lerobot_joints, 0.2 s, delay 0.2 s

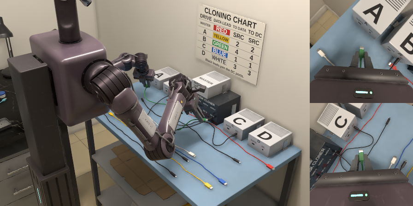R joints 24 17 -35 98 -17 -99 100, 560 -150 116, 40 -33 -86, -77 -62 -12, 15. L joints 19 20 -5 85 -29 -80 69, 607 336 66, 36 26 -90, 60 -80 1, 15. Torso joints 793. Base. Camera -398 -1091 995, 51 69 -52, 80 -60 -1
{"right_j1.pos": 23.8, "right_j2.pos": 16.9, "right_j3.pos": -34.5, "right_j4.pos": 98.1, "right_j5.pos": -16.7, "right_j6.pos": -98.7, "right_j7.pos": 100.2, "right_grip.pos": 13, "left_j1.pos": 19.0, "left_j2.pos": 20.2, "left_j3.pos": -5.1, "left_j4.pos": 84.6, "left_j5.pos": -29.2, "left_j6.pos": -79.8, "left_j7.pos": 69.1, "left_grip.pos": 13, "t1.pos": 793.0, "forward.pos": 0.0, "left.pos": 0.0, "turn_left.pos": 0.0}

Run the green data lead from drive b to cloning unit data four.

{"right_j1.pos": 27.6, "right_j2.pos": 7.7, "right_j3.pos": -25.2, "right_j4.pos": 88.7, "right_j5.pos": -28.8, "right_j6.pos": -92.2, "right_j7.pos": 76.1, "right_grip.pos": 0, "left_j1.pos": 24.1, "left_j2.pos": 15.2, "left_j3.pos": -2.0, "left_j4.pos": 79.3, "left_j5.pos": -43.2, "left_j6.pos": -74.5, "left_j7.pos": 54.1, "left_grip.pos": 0, "t1.pos": 793.0, "forward.pos": 0.0, "left.pos": 0.0, "turn_left.pos": 0.0}
